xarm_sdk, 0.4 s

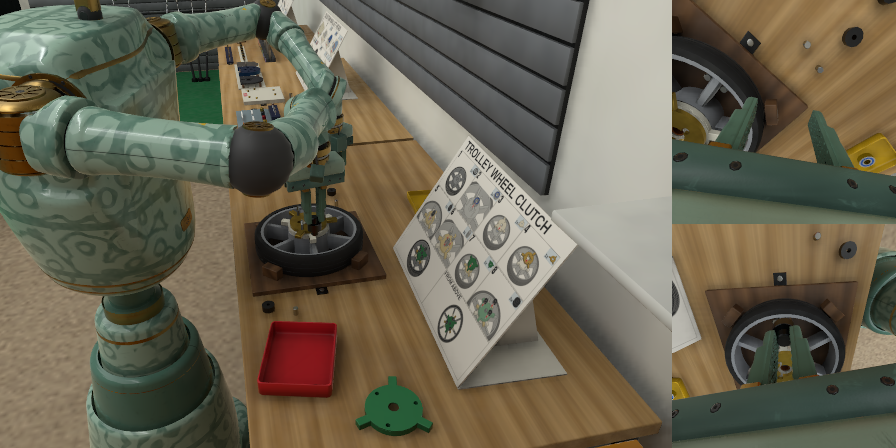R 400 12 146, 0 1 -100, -91 -42 0, 15. L 414 280 103, 1 -1 -100, 71 71 1, 57. Base. Camera 501 -909 679, -5 86 -51, 100 6 -1
right.set_servo_cartesian([399.6, 11.8, 146.2, -179.9, 0.7, -65.2])
right.set_gripper_position(113)
left.set_servo_cartesian([413.5, 279.5, 103.3, 179.7, 0.7, 135.0])
left.set_gripper_position(444)
base.move(0.0, 0.0, 0.0)

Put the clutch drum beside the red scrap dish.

right.set_servo_cartesian([423.5, -95.4, 97.7, -180.1, 0.2, -65.2])
right.set_gripper_position(3)
left.set_servo_cartesian([388.2, 176.5, 124.2, 180.1, 0.0, 134.9])
left.set_gripper_position(730)
base.move(-0.1, 0.1, 0.0)
